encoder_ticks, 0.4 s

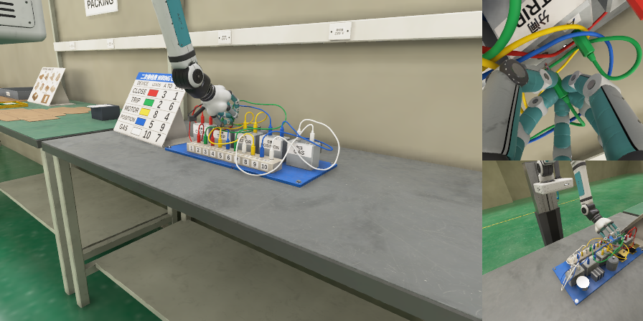R joints 0 64 96 -2 -38 2, 785 3 138, 85 2 -53, 53 -1 85, 14, tips 0 -22 144, 11 -4 147, 8 9 146, -7 8 146, -10 -4 147. Torso joints 851. Camera -80 -672 302, 77 57 -29, 59 -80 2
2052,2774,3140,2023,1617,2074,14,0,-22,144,11,-4,147,8,9,146,-7,8,146,-10,-4,147,851

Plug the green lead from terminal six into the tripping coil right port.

2055,2785,3132,2009,1617,2086,15,0,-2,133,-22,7,118,-13,-18,119,13,-19,118,24,8,117,851
